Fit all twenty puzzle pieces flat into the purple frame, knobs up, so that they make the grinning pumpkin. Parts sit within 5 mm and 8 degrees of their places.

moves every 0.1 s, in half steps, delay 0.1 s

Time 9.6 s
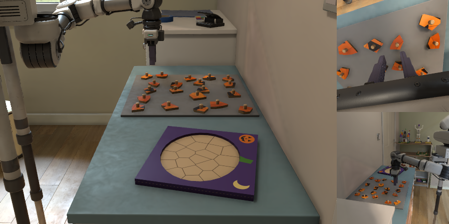C523 R485590582500600499507501600032e402543614

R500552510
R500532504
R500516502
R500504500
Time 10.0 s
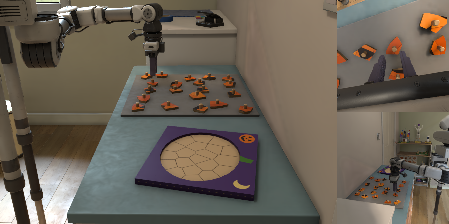C523 R485600584500600499508501600032e401549615

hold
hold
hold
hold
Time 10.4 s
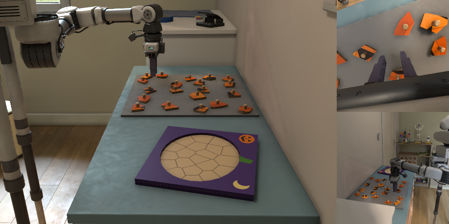C523 R485600584500600499508501600032e401550615

R488502510
R477504521
R471504525
R471504525
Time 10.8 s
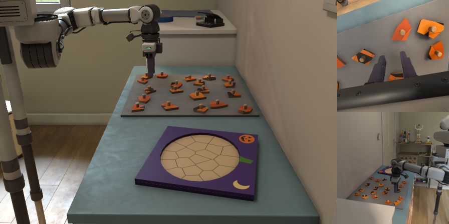C523 R482600587500600499508501600032e398550615

R471504525
R473506523
R481516517
R488528508
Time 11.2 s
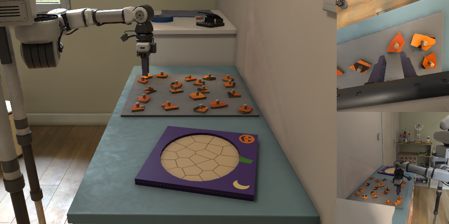C523 R476601592500600499508501600032e390551615

R496532504
R500528502500500500468
R500518500
hold
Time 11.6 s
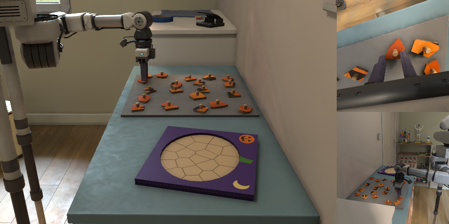C523 R476608593500600499508501600032e388555615

hold
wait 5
R500500500500500500512
hold
hold
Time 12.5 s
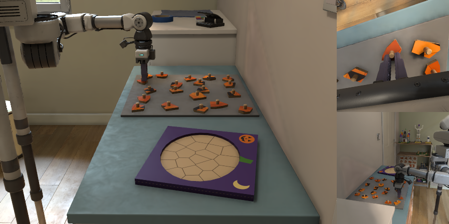C523 R476608593500600499508501600010e388555615

hold
hold
hold
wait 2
R492502500498494500500
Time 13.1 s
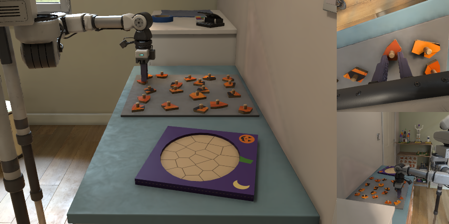C523 R476608593500600499508501600022e388555615

R484502503498490502478
R486500503500492502500
R494500500
hold
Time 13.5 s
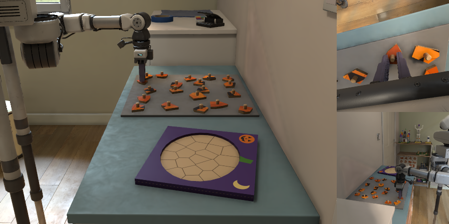C523 R473608593499600499503501600011e386555615

hold
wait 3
R502482498
R502464492
R507454472500498500500
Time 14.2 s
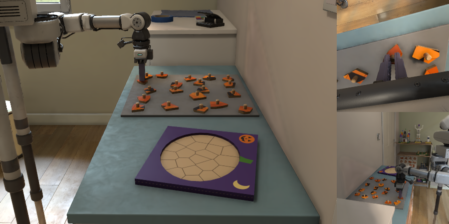C523 R473607593499600499503501600009e386554615

R512452447500494500500
R517458423500490500500
R520468407500490500500
R524482397498490500500
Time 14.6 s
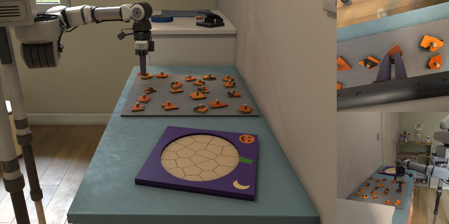C523 R475597583499600499499501600009e392548615

R526492395498488500500
R526498393500488500500
R524498393500488500500
R524500395498488500500
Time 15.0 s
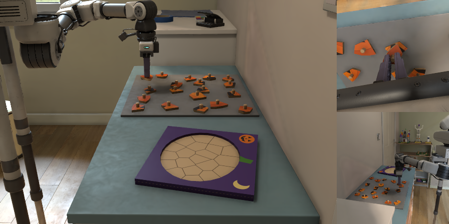C523 R481595561499600500491500600009e408542613

R524500395498488498500e589472472
R524500395500488498500e593468464
R524500393500488500500e596470456
R526500393498488500500
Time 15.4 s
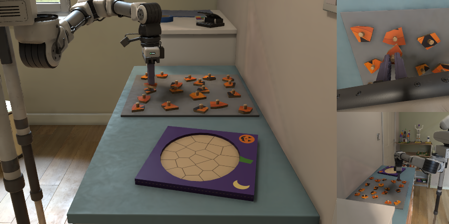C523 R486595538500600499482500598009e428536607

R526500395498488500500
R524500395500488498500
R524500395500488498500e597512434
R526500395500488500500e595520430
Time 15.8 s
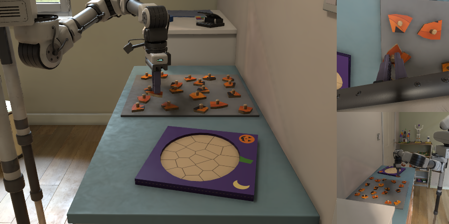C523 R491595515499600499473501596009e448531595

R526500395498488500500
R524498393500488498500
R524498393500488498500
R526500395500490498500
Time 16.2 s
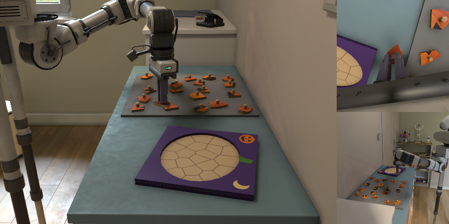C523 R496594492499600499465500594009e466533578

R526500395498490498500
R524500393498488500500
R526500393500488500500
R526498393500488498500
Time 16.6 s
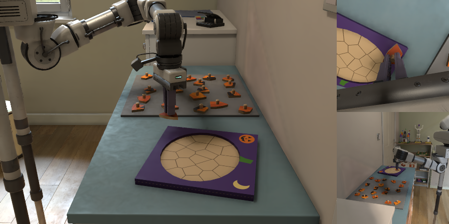C523 R501595470499600499457500590009e478532557

R524498395498488498500
R524498395498488498500
R526500395500488498500
R526504395500488498500
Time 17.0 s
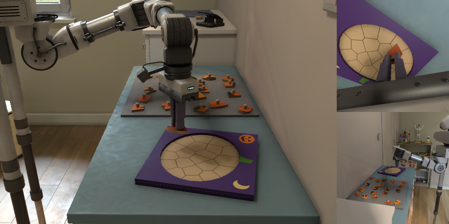C523 R506594447500600499449500586009e484533535

R526510397498490498500
R524518407498490498500
R521524421500492500500
R514528443500494500500
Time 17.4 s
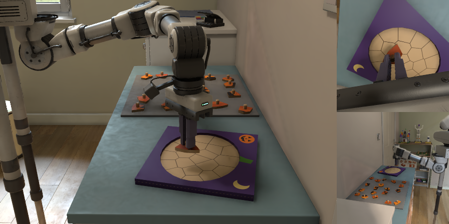C523 R511597425500600499442500581009e485537512

R509528466
R507522484
R504516496
R500508500
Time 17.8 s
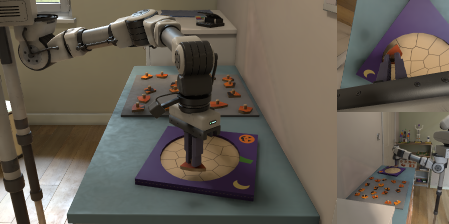C523 R513602416500600500440500580009e484542502

R500502500
hold
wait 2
R498504498500498500500
R496508498
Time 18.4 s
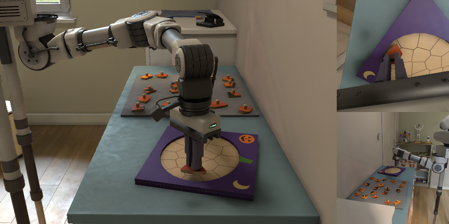C523 R513603416500600500440500580009e484542502

R498512498
R500512498
R500512500
R500510500
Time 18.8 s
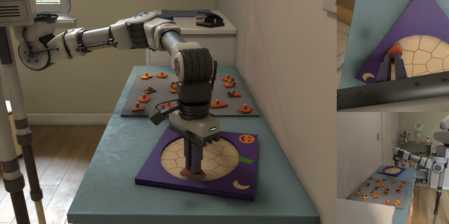C523 R512605416500600500439500579009e484543502

R500510500
R500512498
R500512498
R500508500
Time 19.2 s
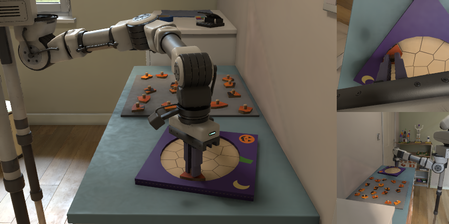C523 R512608415500600500439500579009e484544502

hold
R500502500
hold
R500502500500500500512
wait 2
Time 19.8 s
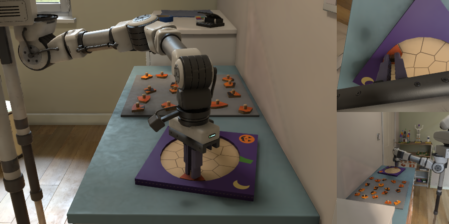C523 R512608415500600500439500579009e484545502

hold
hold
hold
R502482502
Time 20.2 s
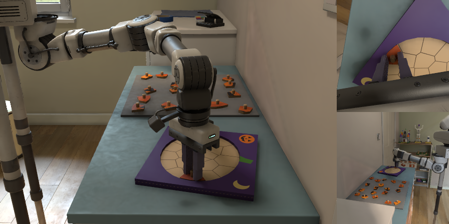C523 R512609415500600500439500579021e485545502

R504464508
R513454529500504498500
R522456551502510498510
R537462575504516496500
